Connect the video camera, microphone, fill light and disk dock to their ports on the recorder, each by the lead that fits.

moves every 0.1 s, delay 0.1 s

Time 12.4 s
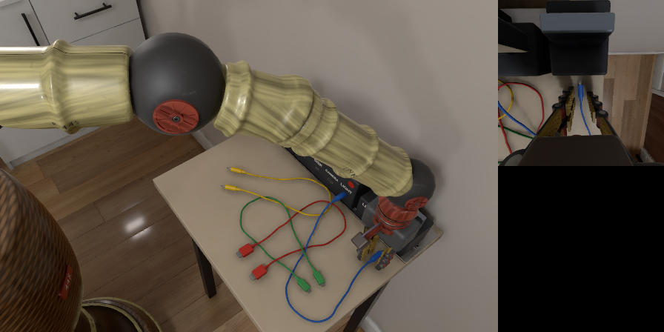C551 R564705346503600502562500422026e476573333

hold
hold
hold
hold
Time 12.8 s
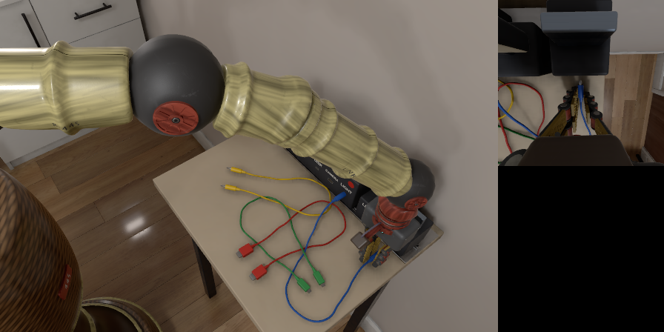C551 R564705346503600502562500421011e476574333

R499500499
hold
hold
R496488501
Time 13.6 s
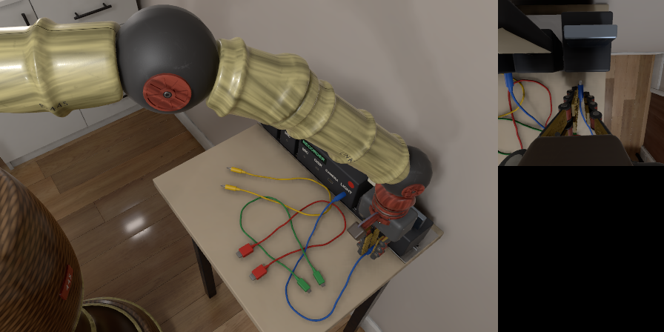C551 R559695350504600502561499421010e471558336

R471500527500502501500
R488512523
R506511517
R510506510
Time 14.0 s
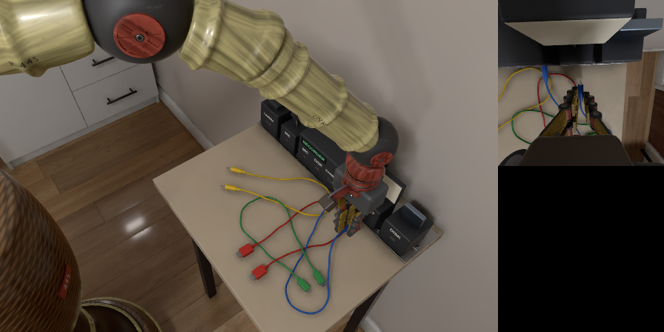C551 R551695360503600501560499420010e470558342

R507501505
R502496502
R499496500
hold
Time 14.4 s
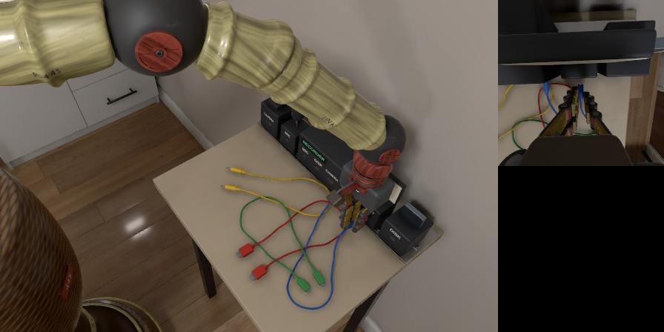C551 R554696363503600502560500420010e470560343

hold
R502499501500499500500
R505498503500498500500
R505498504
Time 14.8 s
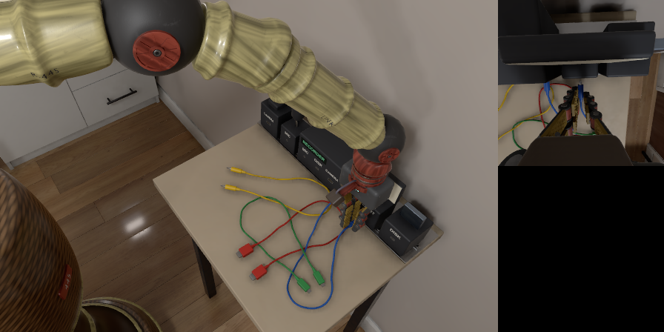C551 R554696364503600502561500421010e471562343

R504498504
R504497503501500499500
R506495504
R509494506502500498500
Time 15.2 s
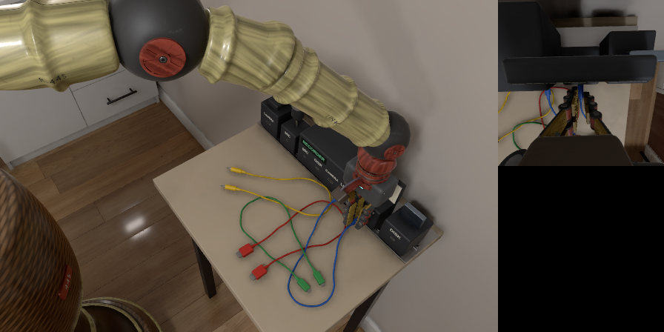C551 R556696365502600502561500421010e472564344

R510494507502500497500
R512493508
R514492510
R512492508
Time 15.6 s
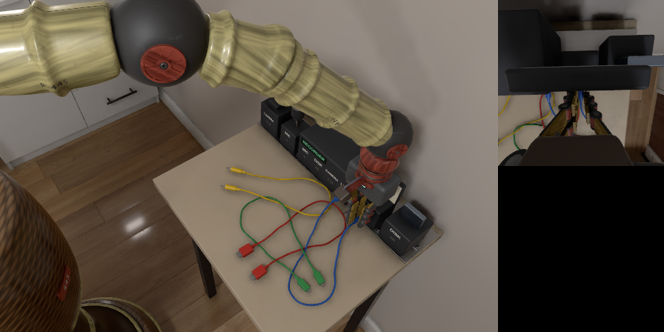C551 R558696366502600502561501421011e472567345

R510493507
R503495502
R497498497501500498500
R495498497500500499500
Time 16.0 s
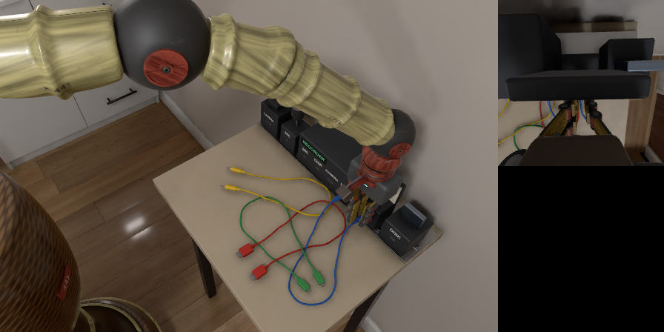C551 R558697366503600503561500421010e472565344

hold
hold
R496498498500500501513
R497498498
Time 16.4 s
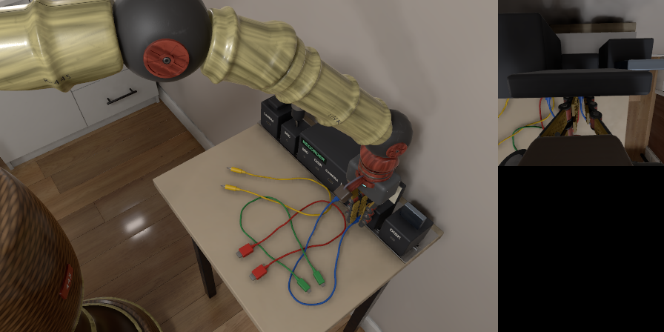C551 R558697366503600502561500421010e472564344

hold
hold
hold
R497496498
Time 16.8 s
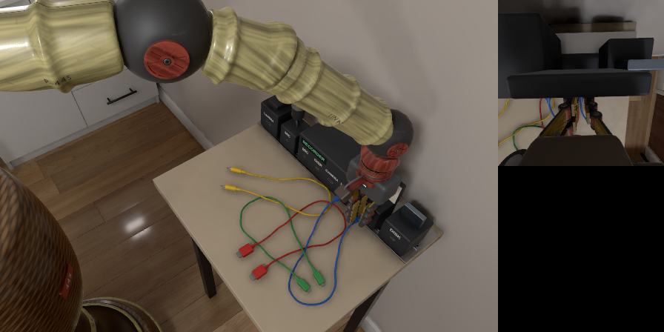C551 R557697366503600502561500421015e472564344

R493486495500502500500
R487477489500506500500
R481480481500518499500
R475491474500531500500
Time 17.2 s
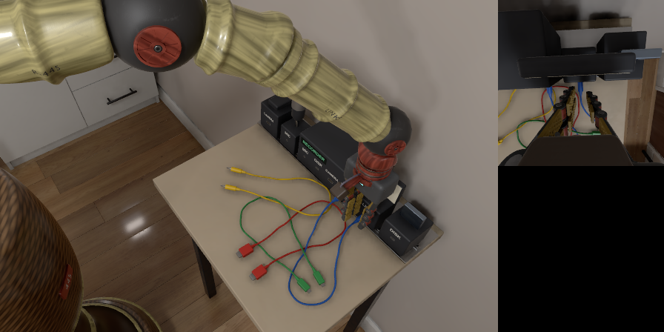C551 R554690363504600502555500416023e469554342

R473498471501536501500
R474498472501537501500
R473499471500538501500
R473498472500538500500
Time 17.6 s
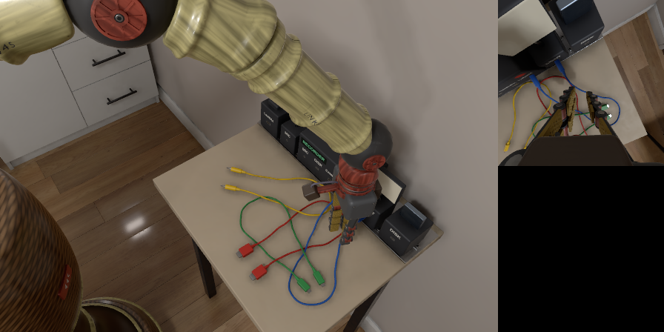C551 R543690350504600501503500400023e465545336

R473499472500537500500
R473500471500537500500
R474506472500537501500
R476512474500534501500
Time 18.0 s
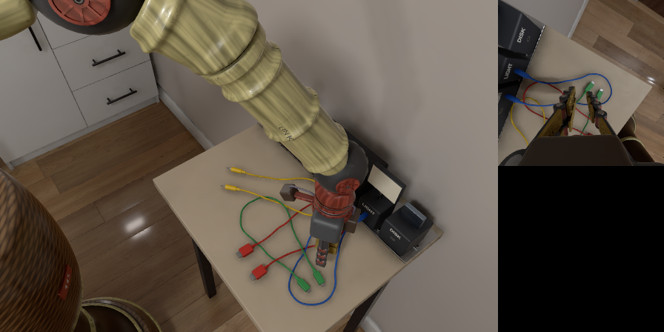C551 R531690338504600498449501414023e461539330

R483518482500524501500
R490519490500513500500
R495512496500505500500
hold
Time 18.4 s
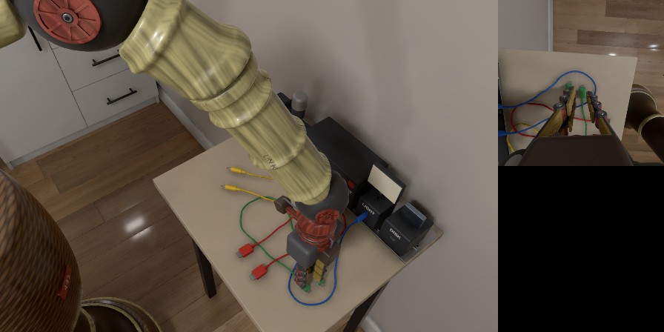C551 R525699331502600498425500434023e463543328

hold
R499498499
R500500498
R503505495
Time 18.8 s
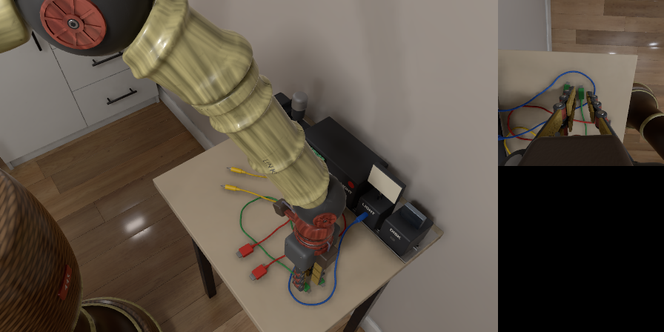C551 R525699331502600497425500434023e463543327

R505510492
R503511493
R500508497
R495504504
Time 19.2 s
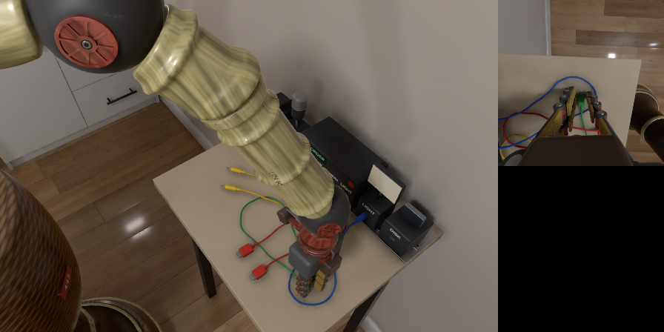C551 R527704329502600498425500434023e465548326

R491501509
R489499511
R489499510500500500477
R494500506
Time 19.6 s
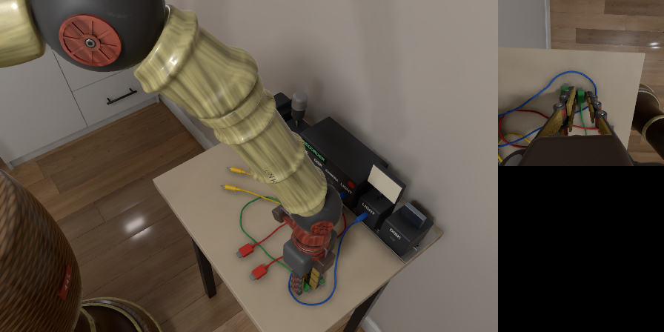C551 R524704333502600497425500434023e464547329

hold
hold
R498500499
hold
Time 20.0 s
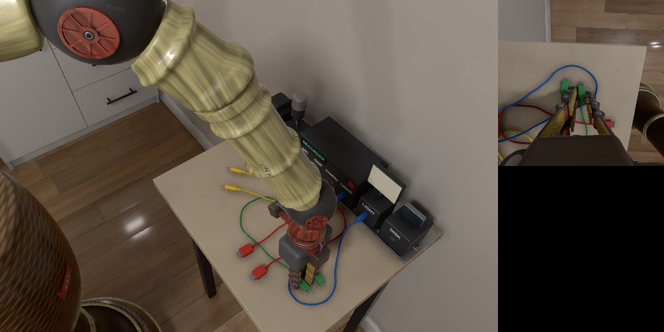C551 R523705334502600498425500434014e464547329

hold
hold
hold
R498488504500496500500
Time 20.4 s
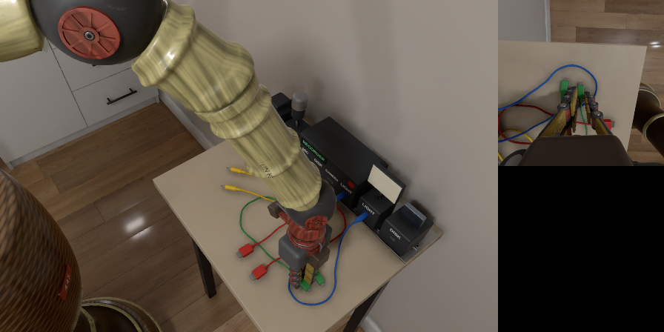C551 R523705334502600498425500434013e464547329

R498476510499491500500
R500467524499481499500
R499468536500472500500
R499475542500468500500
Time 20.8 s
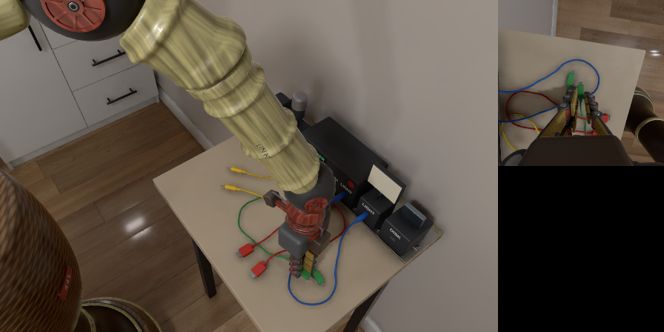C551 R522695342504600497441500420013e459538335

R499484544500467500500
R499492544500466500500
R499496544501466500500
R498498544501467500500
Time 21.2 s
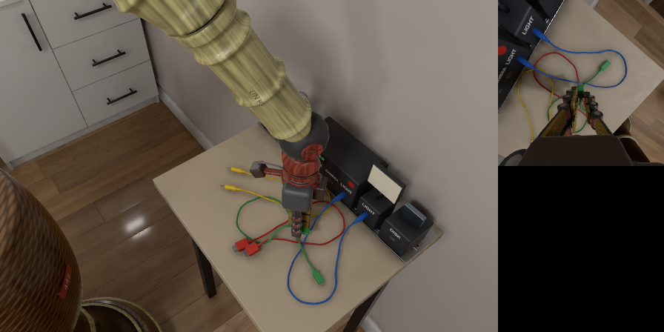C551 R522689361504600499488499401013e456537346

R498498543500466500500
R498499544500466500500
R500502543501468499500
R504509539501473499500
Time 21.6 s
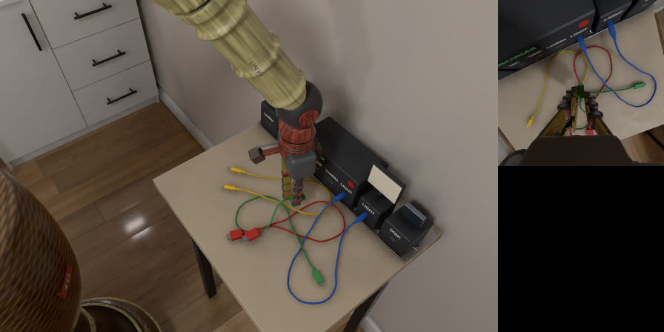C551 R521690381504600501538499407013e455540356

R511514533501480500500
R515513524501489500500
R516507516
R511501509
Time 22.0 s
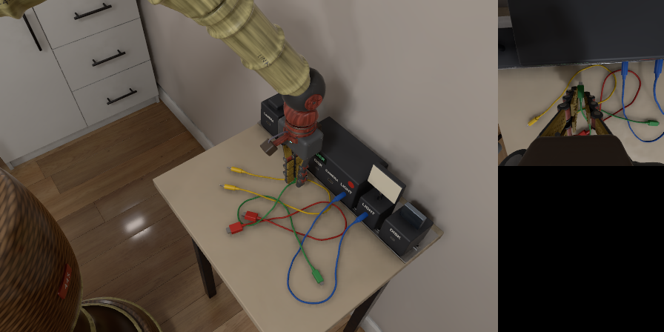C551 R526696394503600502560500420013e458550362

R507498504
R503497501
hold
hold
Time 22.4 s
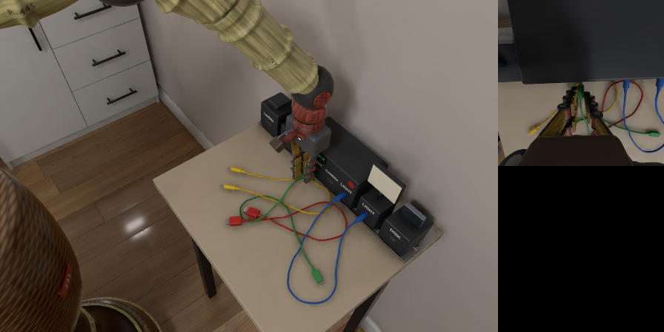C551 R529696397504600503560500420013e459551363

hold
R502498501502499498500
R504498503503499496500
R505498504
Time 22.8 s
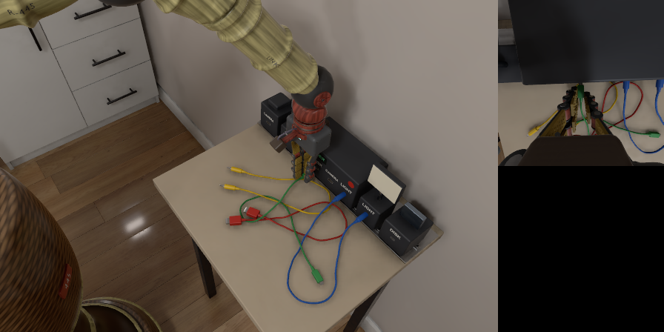C551 R530696397506600505560500420013e459551362

R505497504501500498500
R505497504
R506496504
R508495506502500498500
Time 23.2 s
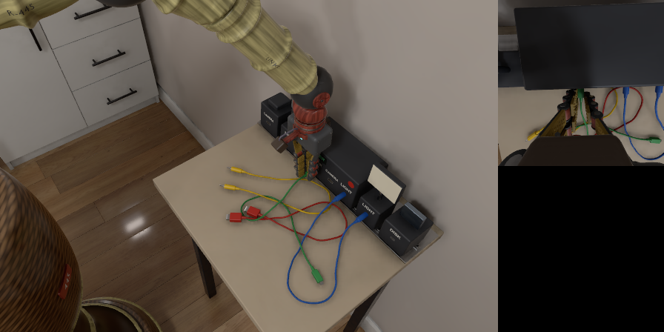C551 R532696398507600505560500420013e459552363

R510494507
R512494508
R513493509502500497500
R511493508
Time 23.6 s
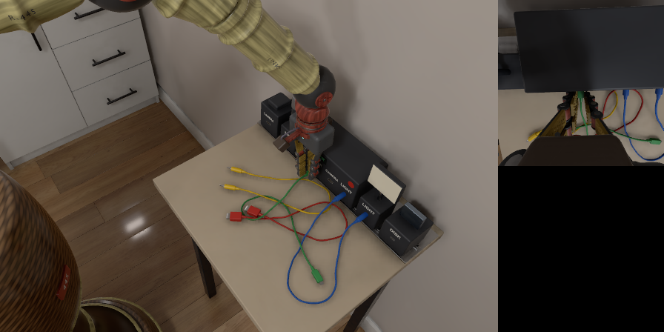C551 R533696399507600505560500420013e460554363

R510493507
R504496503502500497500
R498498498501500498500
R497499497
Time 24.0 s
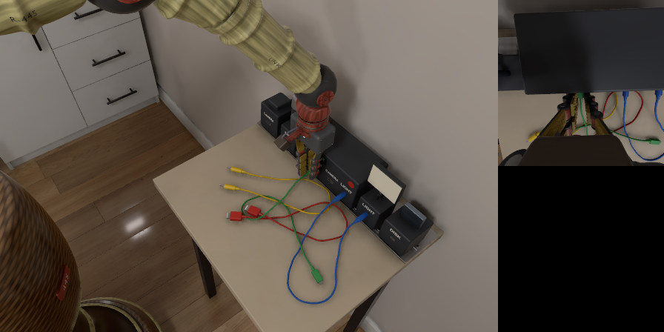C551 R533696399507600505560500420013e460553363

hold
hold
R497498499500500500512
R498498499
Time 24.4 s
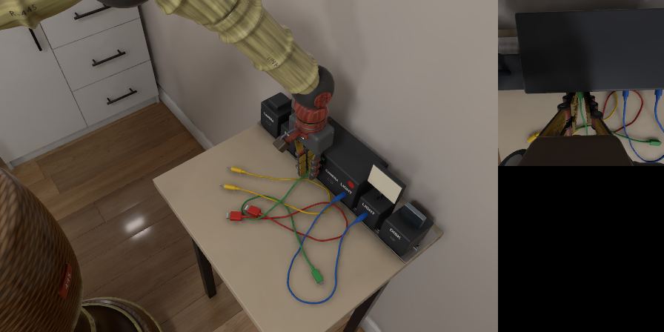C551 R533696399508599506561500420013e459552363

hold
hold
hold
R499496498500501500510
R495486494500502500500
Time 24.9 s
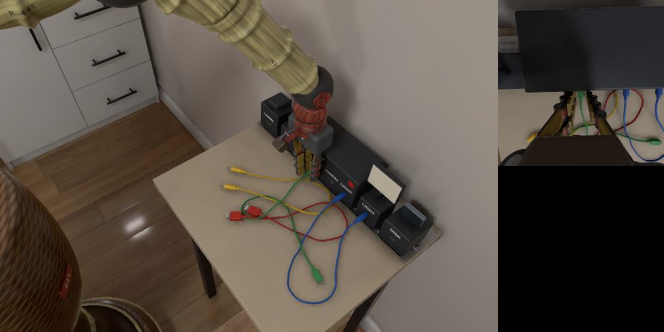C551 R532696399508600506560500420026e459552363

R492477487500506500500
R493480474500518501500
R496491462500530502500
R500498457500535502500
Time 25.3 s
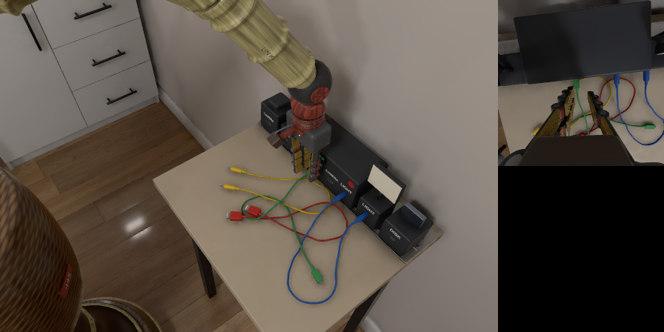C551 R530690391508600504544500410029e457544357

R501499457500536501500
R500498458500537501500
R498498458500537501500
R499498458500537501500
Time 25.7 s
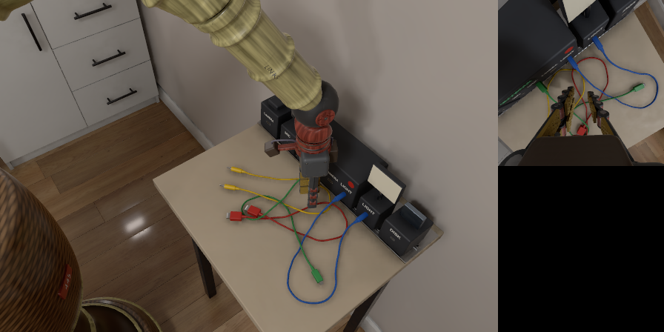C551 R531690372507600500489501401029e459541349

R499498457500537502500
R499499457500536502500
R499501458501536501500
R499506459501536501500
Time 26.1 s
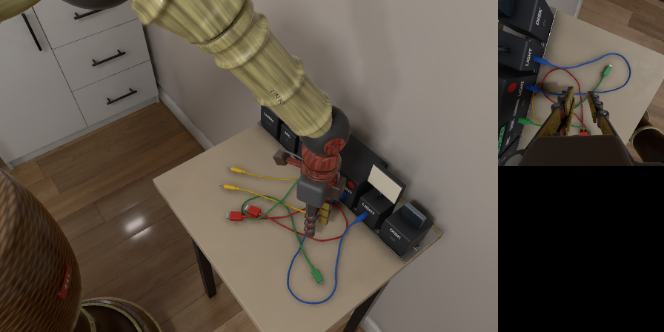C551 R531690354504600497439500421029e461541339

R499512461501533501500
R499518473500523500500
R499519486500512500500
R499511495500505500500
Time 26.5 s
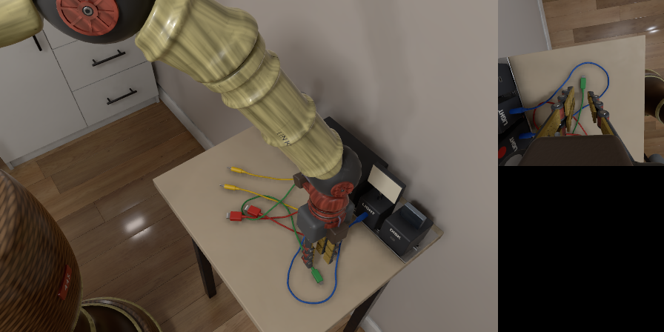C551 R531697340501600497412500453029e464546333

hold
hold
hold
R500506498
